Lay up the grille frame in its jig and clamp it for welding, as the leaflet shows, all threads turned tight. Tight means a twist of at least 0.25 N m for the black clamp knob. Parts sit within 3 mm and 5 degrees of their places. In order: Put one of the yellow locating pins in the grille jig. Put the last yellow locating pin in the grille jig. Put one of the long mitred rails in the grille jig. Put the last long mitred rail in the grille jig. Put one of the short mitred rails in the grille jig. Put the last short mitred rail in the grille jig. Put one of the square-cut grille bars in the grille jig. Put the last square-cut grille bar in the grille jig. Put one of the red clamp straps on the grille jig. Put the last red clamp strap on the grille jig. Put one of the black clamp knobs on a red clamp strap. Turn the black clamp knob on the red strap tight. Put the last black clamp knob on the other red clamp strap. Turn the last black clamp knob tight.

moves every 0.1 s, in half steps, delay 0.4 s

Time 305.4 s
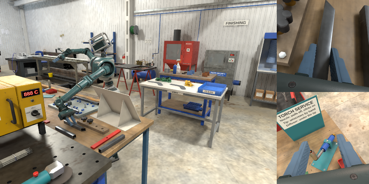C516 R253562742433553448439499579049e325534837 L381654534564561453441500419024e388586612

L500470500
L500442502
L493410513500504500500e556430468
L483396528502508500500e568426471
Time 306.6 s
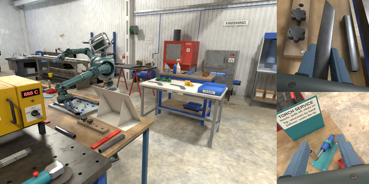C516 R253562742433553448439500579049e325534837 L371626549554562442427499431024e408564604

L428494607500536498500e450484513
L428494609502536500500e446482516
L430494609502536500500e442482520
L430494609500536500500
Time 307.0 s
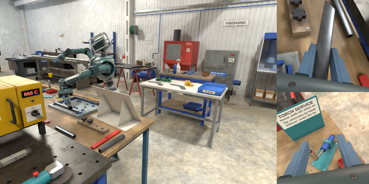C516 R253562742433553448439499579049e325534837 L357623571537561430412499452024e406561604

L428494609500536500500
L428494609500536500500
L429492611500536500500e427492540
L431492611500536500500e426490548
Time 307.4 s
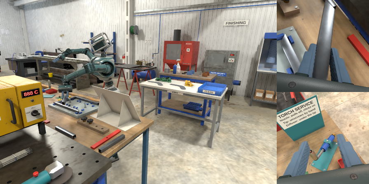C516 R253562742433553448439499579049e325534837 L342622594517561423403500478024e395557608

L432492607500534500500
L434494603500534500500
L446494585500528500500
L463496560500520500500
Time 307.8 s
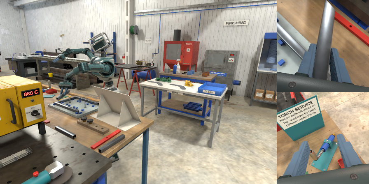C516 R253562742433553448439499579049e325534837 L326621618496561421400500505024e380556615

L480496532500510500500
hold
hold
hold
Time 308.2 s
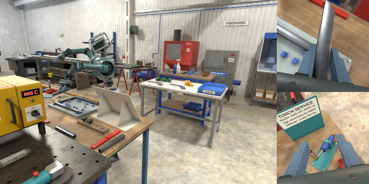C516 R252562742433553448439500579049e325534837 L313620640477561424404500529024e366556625

hold
hold
L500500500
hold
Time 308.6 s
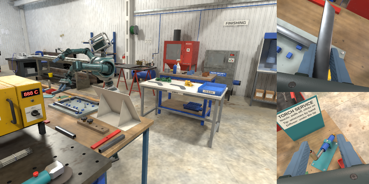C516 R253562742433553448439499579049e325534837 L310619644474561425406500533024e364556627

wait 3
B498503499
B495506497
B492510496
B490513494
B487516493
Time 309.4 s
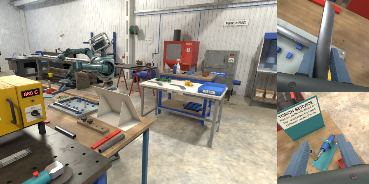C516 R253562742433553448439500579049e325534837 L310619644474561425405500533024e364556627

B485519491
L502498500 B482523490
B480526489
B478528488
